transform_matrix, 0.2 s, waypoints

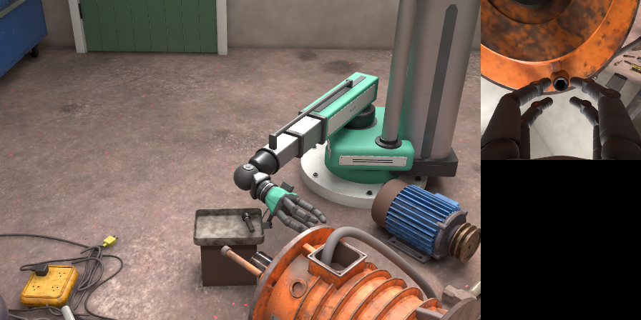R 241 752 308, -72 68 -14, -55 -68 -48, 29, tips 19 -22 147, 18 23 147, -18 22 147, -18 -22 146. Camera 349 1907 1184, 6 -86 -51, -100 -6 -1
matrix: 0.417 -0.550 -0.724 0.241 0.272 -0.684 0.676 0.752 -0.867 -0.479 -0.136 0.308; gripper: 0.029; thumb: 0.019 -0.022 0.147; index: 0.018 0.023 0.147; middle: -0.018 0.022 0.147; ring: -0.018 -0.022 0.146

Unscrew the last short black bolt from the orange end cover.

matrix: 0.310 -0.614 -0.726 0.243 0.145 -0.724 0.674 0.754 -0.940 -0.314 -0.136 0.310; gripper: 0.018; thumb: 0.019 -0.018 0.147; index: 0.018 0.017 0.147; middle: -0.018 0.018 0.147; ring: -0.018 -0.017 0.147
